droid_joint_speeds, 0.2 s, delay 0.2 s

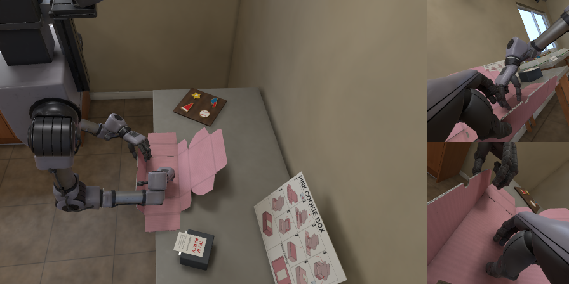R joints -13 -6 88 -147 65 90, 327 -34 18, 9 -1 -100, 27 96 1, 42, tips 14 18 125, 23 75 126, 5 75 126, -11 40 66, -27 38 60. L joints -33 4 86 -73 52 70, 246 85 74, 25 -62 -75, -65 46 -60, 47, tips 15 -13 125, 23 -75 125, 5 -75 125, -11 -40 66, -27 -38 59. Torso joints 579. Base. Camera 266 -819 1252, 22 61 -76, 97 -24 8

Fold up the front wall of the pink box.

[0.00, 0.00, 0.00, 0.00, 0.00, 0.00, 0.58, 0.000, 0.000, 0.000, 0.000, 0.000, 0.000, 0.000, 0.000, 0.000, 0.000, 0.000, 0.000, 0.000, 0.000, 0.000, 0.26, 0.02, 0.04, -0.69, -0.10, 0.85, 0.70, 0.000, -0.008, -0.004, 0.000, 0.000, 0.000, 0.000, 0.000, 0.000, 0.000, 0.000, 0.000, 0.000, 0.000, 0.000, 0.000, 0.000, 0.000, 0.00]
